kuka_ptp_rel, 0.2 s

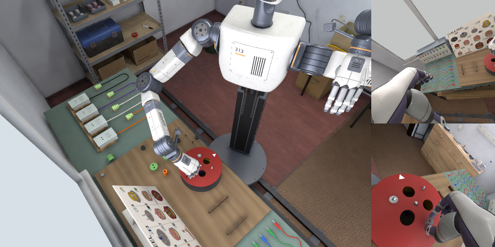R joints 46 37 -67 87 89 -62 -61, 490 -101 110, 0 0 -100, -11 99 0, 7, tips 16 30 124, 16 60 125, 7 44 70, -10 40 62, -22 40 56. L joints 129 88 -58 143 119 -110 60, 250 299 569, 0 0 -100, -100 0 0, 96, tips 15 12 123, 21 -106 124, 4 -106 125, -13 -107 122, -28 -104 102. Torso joints 826. Base. Camera 908 165 1177, -49 -32 -81, -46 89 -7

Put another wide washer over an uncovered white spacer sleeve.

R: PTP_REL {A1 -0.08, A2 -0.07, A3 0.00, A4 -0.14, A5 0.00, A6 0.09, A7 -0.13}
R: GRIP(0.0)
L: PTP_REL {A1 0.10, A2 -0.25, A3 0.09, A4 0.05, A5 0.16, A6 -0.08, A7 0.31}
